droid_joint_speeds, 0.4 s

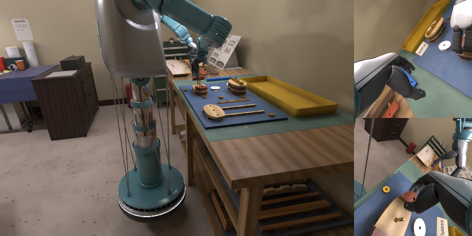R joints 58 35 -93 108 58 -42 -3, 337 -27 954, 0 0 -100, 19 98 0, 33, tips 14 23 124, 21 70 125, 4 73 125. L joints 84 45 -116 115 32 -42 68, 428 134 1000, 0 -1 -100, -85 53 0, 64, tips 15 -7 125, 21 -86 126, 4 -86 125. Torso joints 467. Base. Camera -218 -1164 1266, 32 85 -41, 93 -37 -5

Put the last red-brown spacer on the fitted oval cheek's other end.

[-0.12, -0.06, -0.05, -0.19, -0.05, 0.14, -0.10, 0.81, 0.002, 0.000, 0.000, 0.000, 0.000, 0.000, 0.000, 0.000, 0.000, 0.00, 0.00, 0.00, 0.00, 0.00, 0.00, 0.00, 0.33, 0.000, 0.000, 0.000, 0.000, 0.000, 0.000, 0.000, 0.000, 0.000, 0.000, 0.000, 0.000, 0.000]
